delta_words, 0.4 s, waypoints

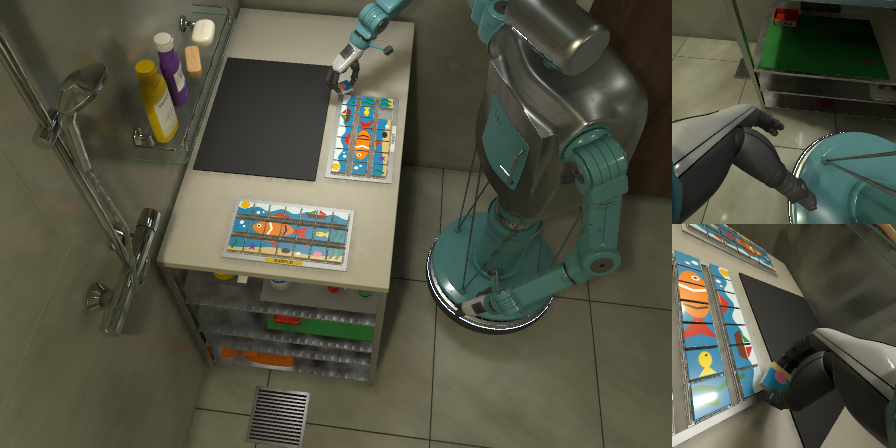R 21 1355 1378, 0 100 0, -87 0 -49, 36, tips 15 20 124, 21 71 125, 4 72 125. L 427 1747 847, 23 75 62, 81 -50 30, 96, tips 15 12 123, 21 -106 124, 4 -106 125. Base. Camera 2219, 0 84 54, 100 0 0

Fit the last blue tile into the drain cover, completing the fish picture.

R right 24 near 15 ccw 28 close 15t501510498i500492499m500498499 B500500500
